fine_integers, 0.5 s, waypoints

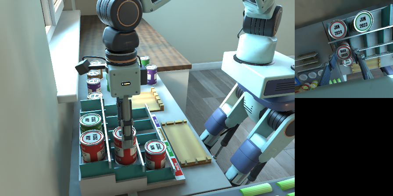R 575 307 939, 0 -1 -100, 0 -100 1, 53. Base. Camera 635 792 1299, -20 -85 -48, -97 23 0
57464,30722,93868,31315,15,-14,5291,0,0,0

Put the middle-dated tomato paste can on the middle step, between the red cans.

57486,30731,90885,31316,10,-3,3989,4,-14,0
